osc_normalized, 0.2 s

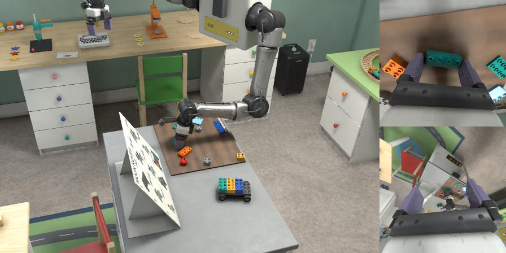R 526 -347 438, 6 10 -99, -97 -22 -8, 94. L 476 109 27, 14 -15 -98, -73 -68 0, 77. Base. Camera 1530 1174 1206, -58 -55 -59, -69 72 1

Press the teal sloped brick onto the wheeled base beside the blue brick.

[0.000, 0.000, 0.000, 0.000, 0.000, 0.000, -1.00, 0.000, -0.003, -0.001, 0.000, 0.000, 0.000, 0.21, 0.000, 0.000, 0.000]
